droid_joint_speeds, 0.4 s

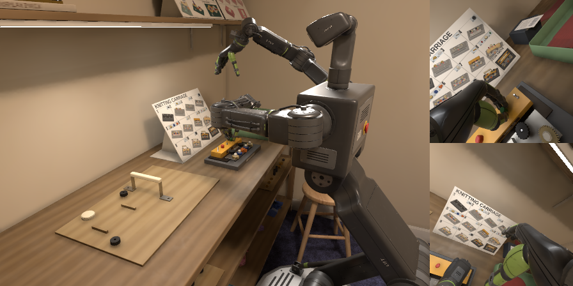R joints 115 35 -78 81 -101 93 -135, 563 -180 384, 0 0 -100, 100 0 0, 96, tips 15 -12 123, 21 106 124, 4 106 125, -13 107 122, -28 104 102. L joints 85 -9 -94 72 50 -76 79, 524 -163 74, 1 0 -100, -99 14 -1, 8, tips 15 -34 124, 24 -55 126, 6 -58 126, -10 -43 57, -21 -42 52. Torso joints 362. Base. Camera -205 950 574, 56 -74 -37, -80 -59 -1

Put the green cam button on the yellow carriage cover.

[0.00, 0.00, 0.00, 0.00, 0.00, 0.00, 0.00, 0.00, 0.000, 0.000, 0.000, 0.000, 0.000, 0.000, 0.000, 0.000, 0.000, 0.000, 0.000, 0.000, 0.000, 0.000, 0.000, -0.01, 0.00, -0.01, -0.01, -0.01, 0.01, 0.00, 1.00, 0.000, 0.017, 0.005, 0.002, -0.005, 0.002, 0.000, -0.009, 0.004, 0.000, 0.000, 0.000, 0.000, 0.000, 0.000, 0.000, 0.000, 0.000, 0.000]
